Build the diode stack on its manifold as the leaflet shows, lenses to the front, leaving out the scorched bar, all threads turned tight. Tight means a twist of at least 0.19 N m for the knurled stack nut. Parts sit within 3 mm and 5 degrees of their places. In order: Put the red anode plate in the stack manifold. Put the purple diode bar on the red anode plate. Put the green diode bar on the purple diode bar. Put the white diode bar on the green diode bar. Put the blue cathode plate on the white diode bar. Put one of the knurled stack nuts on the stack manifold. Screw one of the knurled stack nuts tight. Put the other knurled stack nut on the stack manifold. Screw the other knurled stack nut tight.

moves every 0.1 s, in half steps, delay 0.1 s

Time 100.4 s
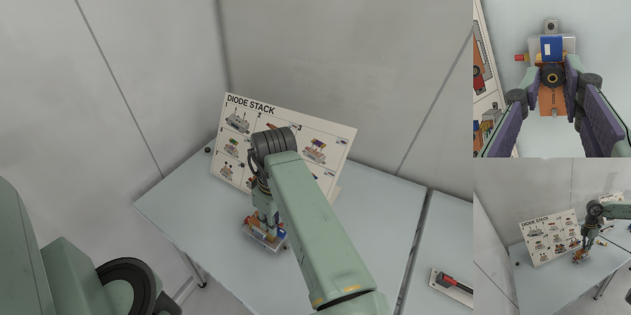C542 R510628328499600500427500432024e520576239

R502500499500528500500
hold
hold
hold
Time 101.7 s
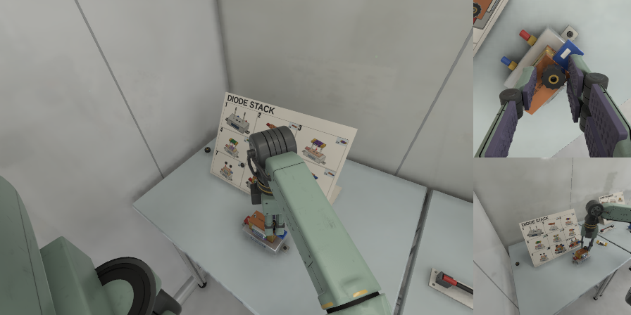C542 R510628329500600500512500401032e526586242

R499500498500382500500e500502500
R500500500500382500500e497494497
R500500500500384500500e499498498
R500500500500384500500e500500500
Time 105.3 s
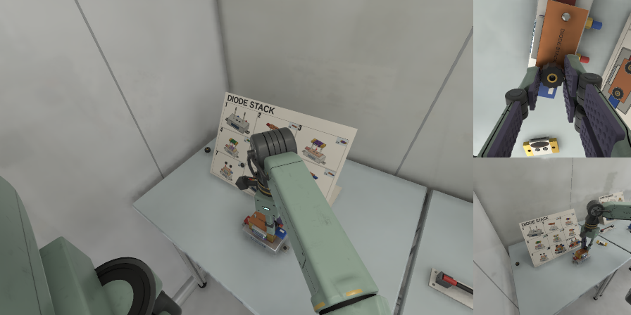C542 R510628328500600500552499585024e521578239

R499500504501606502500e503504505
R499500504501608502500e499496502
R499500504501606502500e503504503
R499500504501610502500e501500502
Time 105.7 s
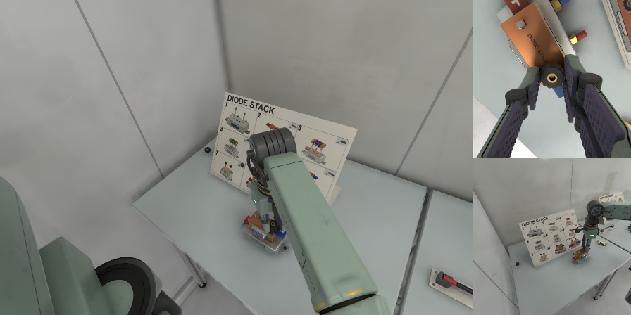C542 R510628328500600500596500527024e521578239

R499500504501608502500e501500504
R502500506501608502500e505508505
R502500506500608500500e505506503
R502500506502608499500e502504501
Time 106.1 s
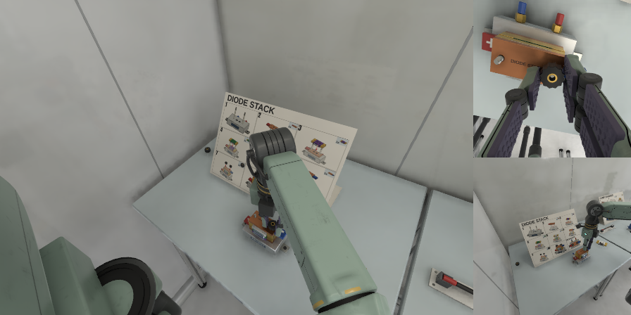C542 R509628328500600499587500451024e521578239

R501500504502608499500e502502499
R503500503502604499500e498496499
R503500503502590499500e500500500
R503500503502578499500e502506499
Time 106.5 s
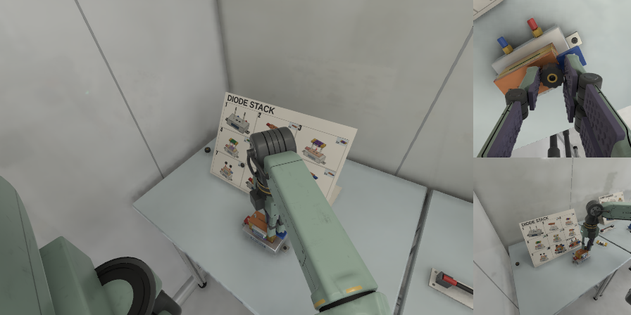C542 R509628328500600499530500405024e521578239

R503500503502572499500e498498499
R503500503502568499500e502506501
R502500501502552499500e503508503
R502500501500536500500
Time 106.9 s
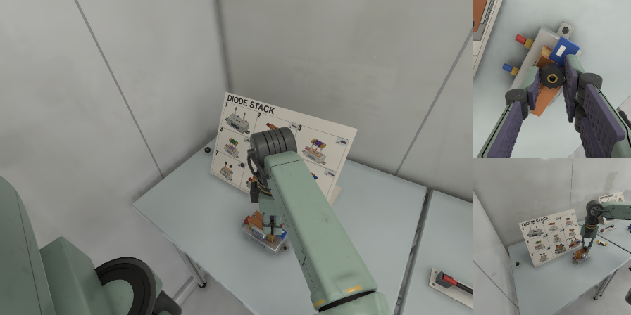C542 R509628328500600500479500402024e521578239

R500500500500490500500e498498501
R500500500500478500500
hold
hold
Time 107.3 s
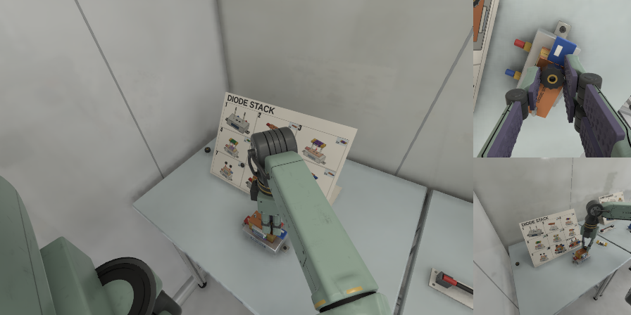C542 R510628328499600500475500403024e521578239

hold
R500500500500498500510
hold
hold
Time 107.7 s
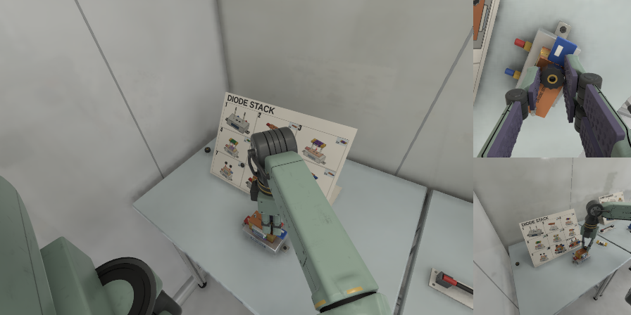C542 R510628328500600500475500403025e521578239

hold
hold
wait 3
R500482500500498500505
R495464505500496500500
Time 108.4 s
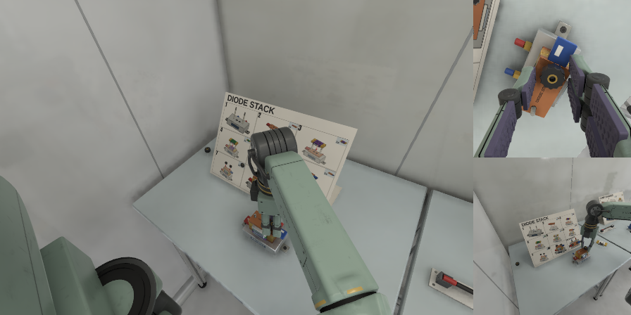C542 R510628328499600500476500403034e522578239

R478454527500488500500
R456458553500478500500
R438478579500472500500e535496600
R427500592500470500500e542512623
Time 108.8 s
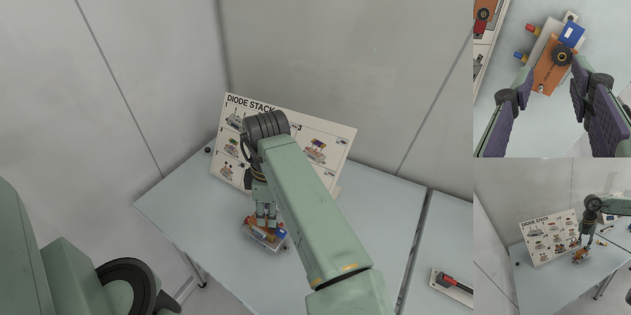C542 R505620333499600500484500401039e522574246

R422514596500470500500e529506629
R421518598502468499500e510492628
R422516596502470499500e509514632
R421518598502470501500e505528640
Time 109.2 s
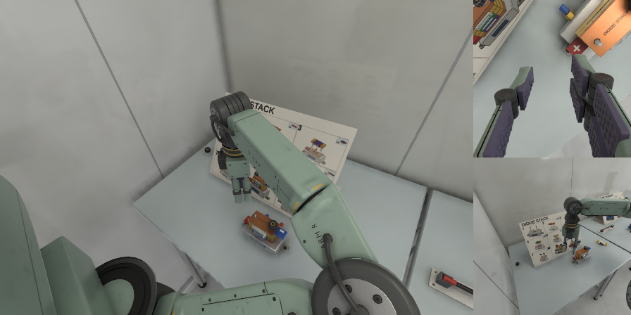C542 R490622353500600499506499400039e528574272

R422520596502470501500e490522631
R421520598502468499500e474506625
R420518596502468499500e464504620
R423518597502470501500e457508615
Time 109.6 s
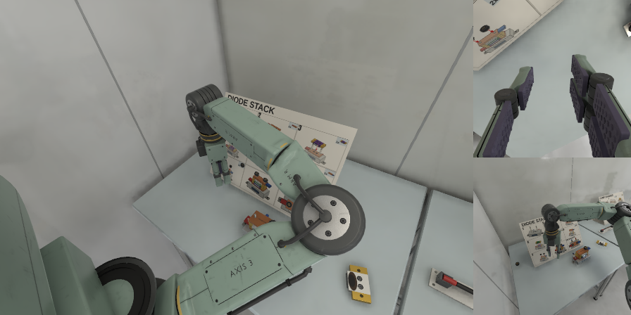C542 R473625372500600499528499404039e525578300

R423518597502470501500e449512611
R423518597502470501500e441514605
R425518597504470499500e434516601
R429518598504470499500
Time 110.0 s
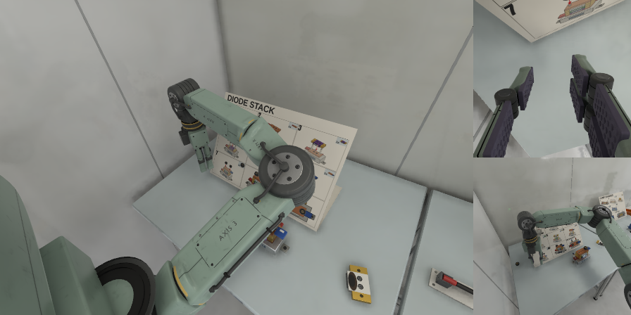C542 R456629393499600499548499412039e514580324

R442520609504468501500
R467522615502468501500
R506522606502472501500
R537520591502474499500e460516536
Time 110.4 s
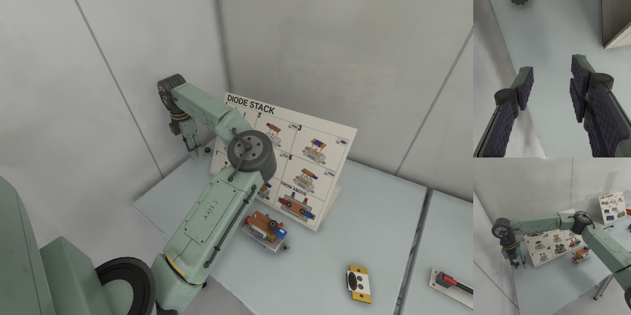C542 R444633414499600499566500425039e499584342

R550520569504480499500
R543522553504484499500
R529522530
R514520515502496499500
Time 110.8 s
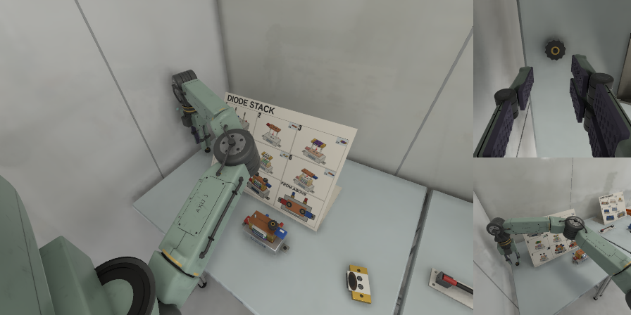C542 R451637429499600500577500436039e492588349

R507510504
hold
R502500499
hold
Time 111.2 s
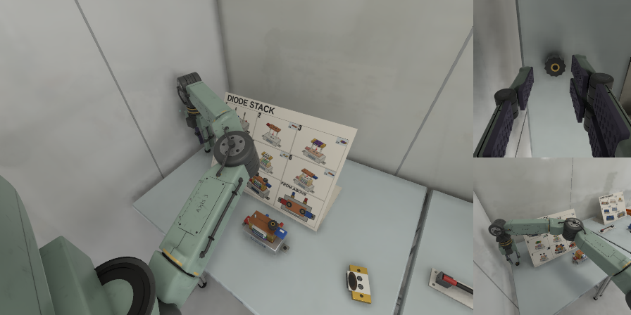C542 R453640431499600500578501438039e492589349

R500502500
R504514499
R506526498500502500500
R506532498
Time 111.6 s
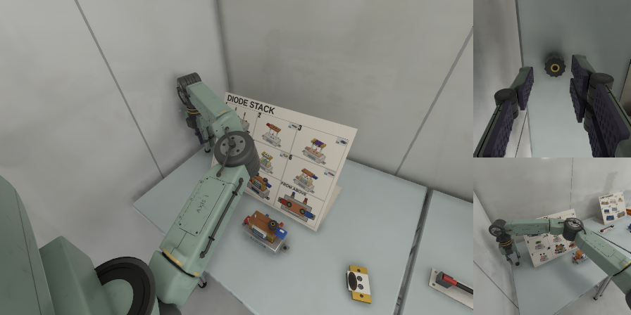C542 R453641431500600500578501438039e492590349

R502528499
R500520500
R500512500499500498478
R500506500
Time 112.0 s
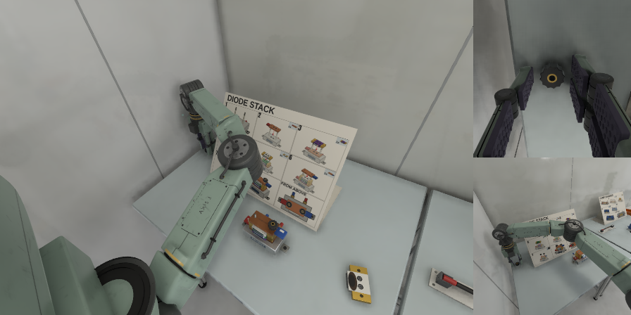C542 R454646430500600500578501437039e494592349

R498502501500498500500
R500500500
hold
hold
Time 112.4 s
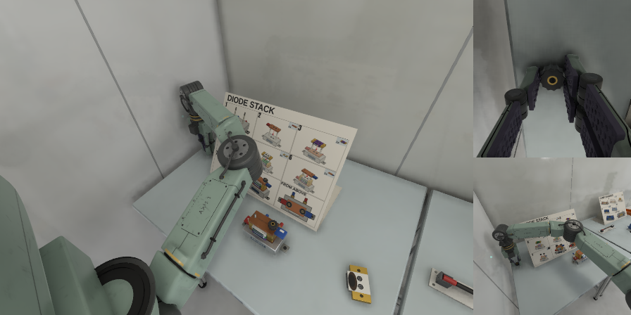C542 R454647430500600500578500437025e493593349

hold
hold
hold
R498482499500496500500
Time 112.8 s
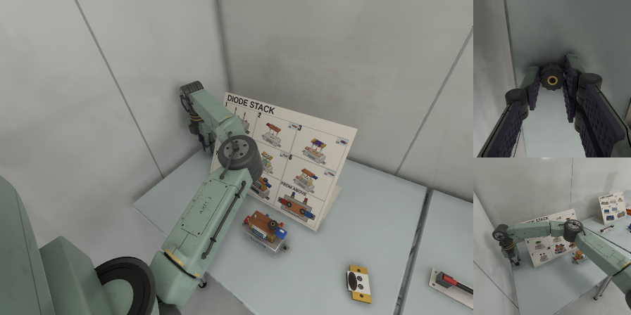C542 R454647430500600500578500437024e493593349

R494462491500488500500
R475452469500462500500
R458458443500434500500
R453468419498416501500
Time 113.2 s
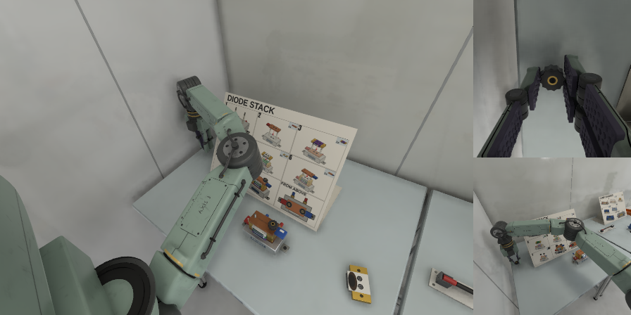C542 R452641428500600501585500447024e494590348

R466474406498408501500
R498478399498404501500
R529480401498404501500
R554482407496404501500
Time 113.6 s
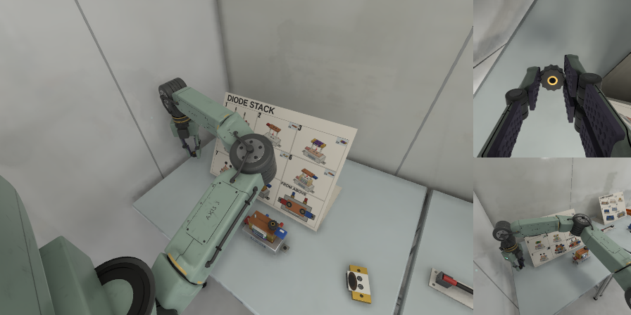C542 R446635410500600501600499508024e503587340

R564482408496402499500
R571482410498402499500e564502416
R570482413498406501500e557498412
R570482415498406501500e551488403
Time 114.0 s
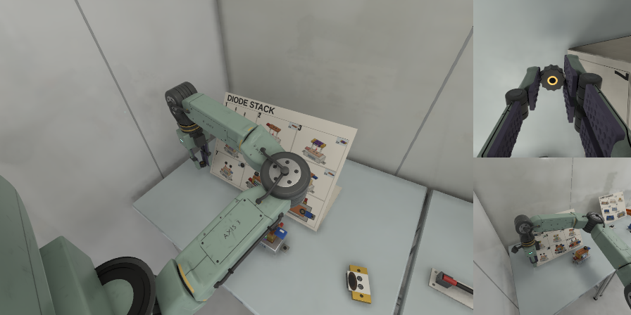C542 R458631391500600501572499569024e517588325

R570482413498402501500e548496400
R570482413498402499500e540492396
R570482413498404499500e530484390
R570482415498406499500e525490392
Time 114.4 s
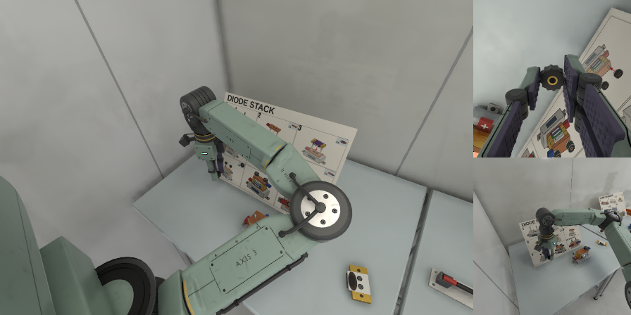C542 R472627373500600501512499599024e528587304

R570482415498406501500e519494387
R567484420498410501500e509488388
R561484426498416499500e504496399
R551486436498430499500e498496416
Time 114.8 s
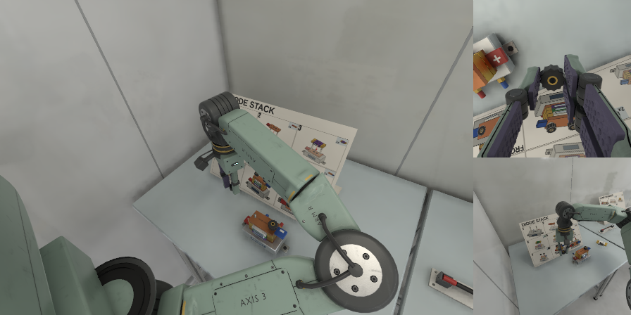C542 R486624356500600501449499586024e532585281

R542490449498446501500e496500433
R529492463498468501500e495494450
R518496476500484500500e493492467
R510498489
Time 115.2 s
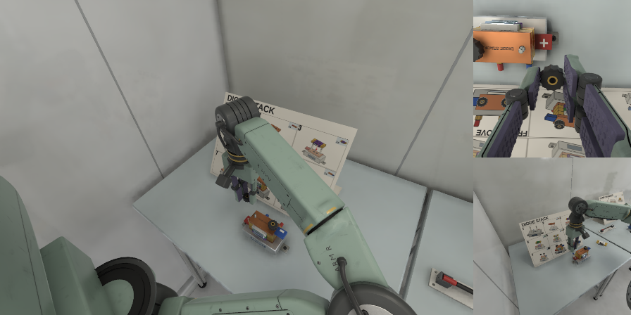C542 R495622345499600500419499559024e531585266

hold
hold
hold
R505502486
R509506473
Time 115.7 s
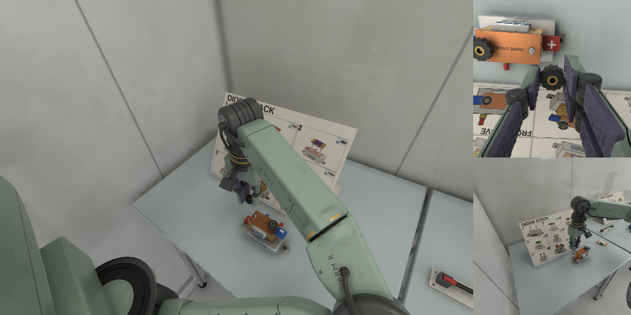C542 R496621344500600500418500557024e531584263

R511510466e490496455
R511514470e483480453
R507512479e485482469
R504512491e494498487
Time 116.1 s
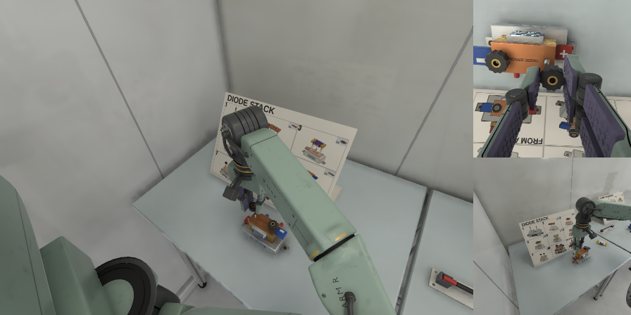C542 R498623338500600501418500558024e529583255

hold
hold
hold
hold
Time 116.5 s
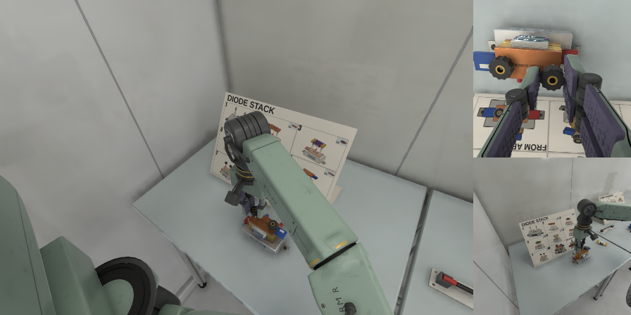C542 R499625337500600500418500558024e529583254

R500504500
R500508500
R499512498
R500512500
R500510500
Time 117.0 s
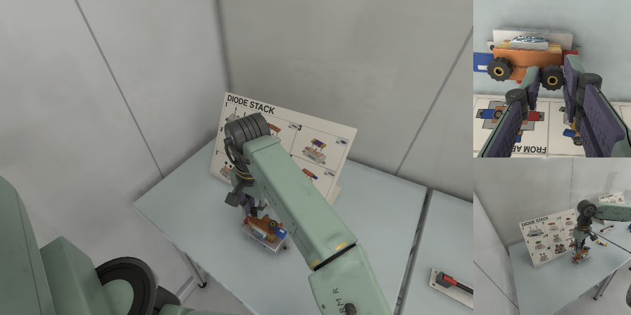C542 R499626337500600500418500558024e529584253

R500508500
R500506500
hold
hold
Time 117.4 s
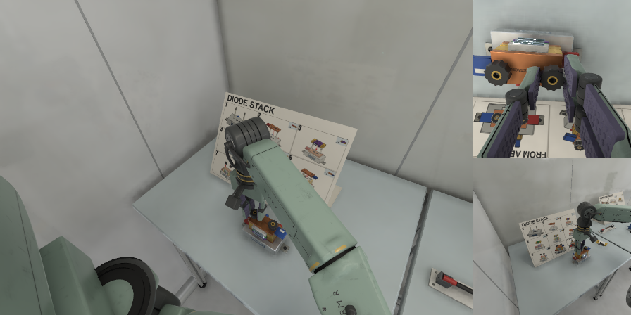C542 R499628337500600500418500558024e529584253

R500502500500546500500
R500502500500592500500
R500502500500614500500e480462489
R500502500498616501500e488476495
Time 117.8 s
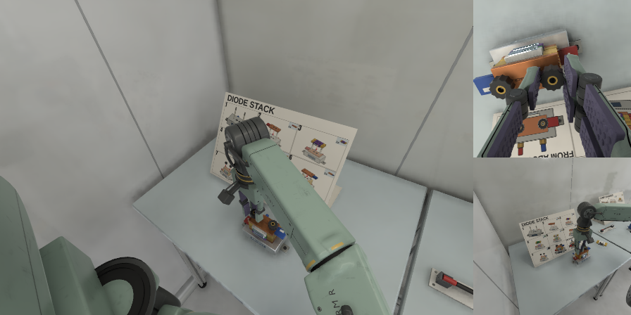C542 R499628337500600500448500585024e527580252

R500502500498616501500e496488499
R500502500500616500500e501500502
R500502500500616500500e505510503
R500502500500618500500e503506503
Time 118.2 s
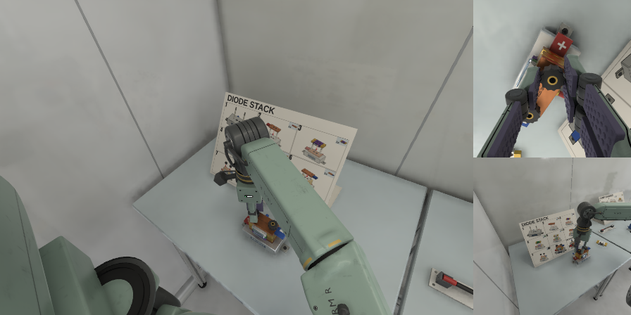C542 R499628337500600500528500596024e526577251

R500502500500616500500e501502502
R500502500500616500500e498498501
R499502498498616501500e498496501
R499502498500616500500e498498501
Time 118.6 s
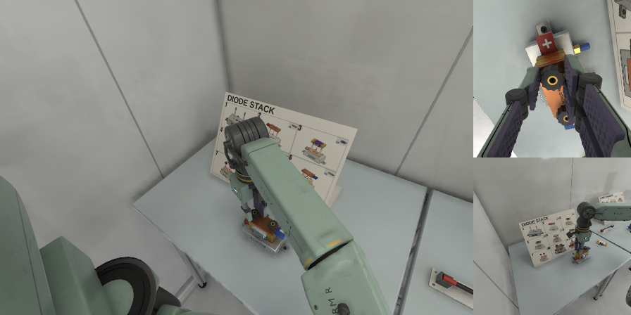C542 R499628337500600500589500545024e526578251

R499502498500616500500e504508501
R499502498500618500500e500500500
R499502498498618501500e498494499
R499502498498618501500e502502499
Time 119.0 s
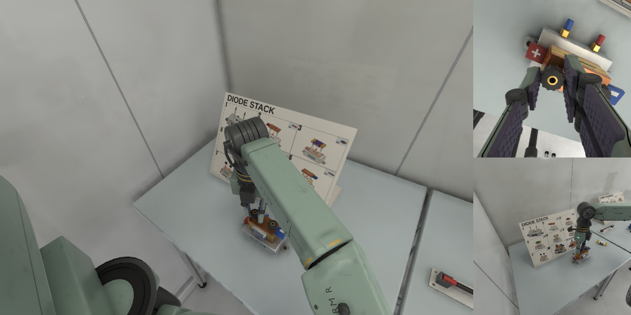C542 R499628337500600500594500465024e526578251

R499502498500618500500e505510503
R499502498500614500500e499498498
R499502498501616502500e498498499
R499502498501616502500e499502498
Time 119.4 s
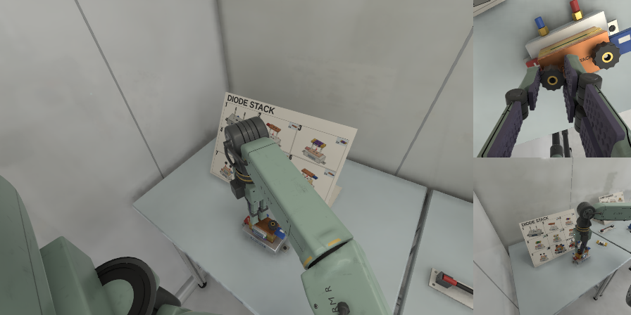C542 R499628337501600500537500407024e526577251

R498502499501616502500e502506499
R498502499500618500500e502502499
R498502499500618500500
R498502501500608500510e485472490
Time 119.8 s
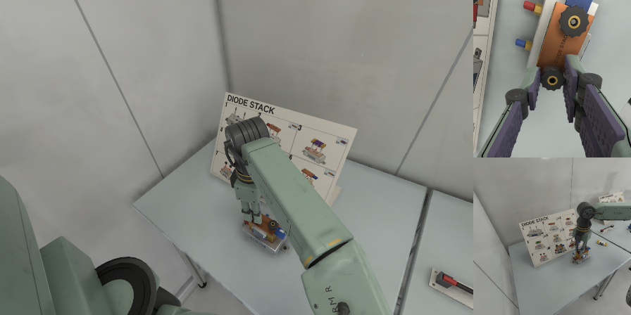C542 R499628337500600500457500410024e526577251

R498502501500572500508
hold
hold
R500500500500500500500
